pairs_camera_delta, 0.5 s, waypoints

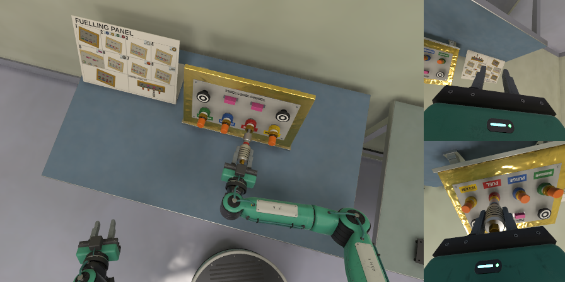R 113 38 1145, 24 -80 54, -97 -24 7, 37. L -334 263 1029, -8 -57 82, -100 9 -3, 38. Base. Camera 1324, 0 -26 -97

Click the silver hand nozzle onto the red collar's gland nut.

R: position x=+5 y=-13 z=+9 rotation rx=+0.2 ry=+0.1 rz=+0.1 grip=-10 | L: position x=+0 y=+0 z=+0 | base forward=+0 left=+0 turn_left=+0.0
